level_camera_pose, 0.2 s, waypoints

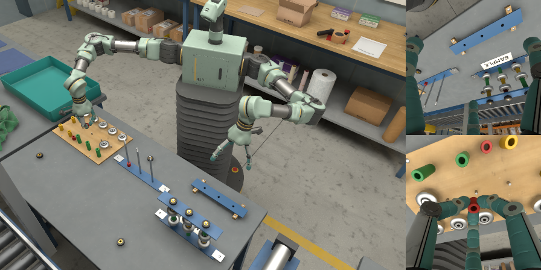R -518 1054 1110, 0 100 0, -11 0 99, 12, tips 0 -14 146, 13 7 147, -12 7 146. L 157 904 804, -19 98 -8, 80 11 -60, 142, tips 0 82 147, 71 -41 147, -71 -41 147. Base. Camera 1136, 3 70 71, 100 -5 0
R370763527500600500489500599012t500500500i500500500m500500500 L539726451481598492580511440142t500500500i500500500m500500500 B500500500

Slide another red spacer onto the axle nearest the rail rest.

R381754519500600500499500600000t500508496i488493494m511495494
